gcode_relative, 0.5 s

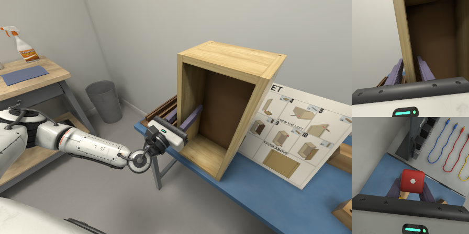R 599 -599 204, 1 -42 -91, -100 -3 0, 42. L 542 97 196, 92 -35 19, -36 -93 -1, 44. Base. Camera 149 26 503, 70 24 -68, 33 -94 0

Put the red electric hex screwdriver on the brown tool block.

T1 G91 G1 X-0.4 Y-0.1 Z-13.4 A0.0 B0.0 C0.0 S31.8
T2 G91 G1 X-81.5 Y31.0 Z-15.8 A-0.1 B0.1 C0.1 S43.9
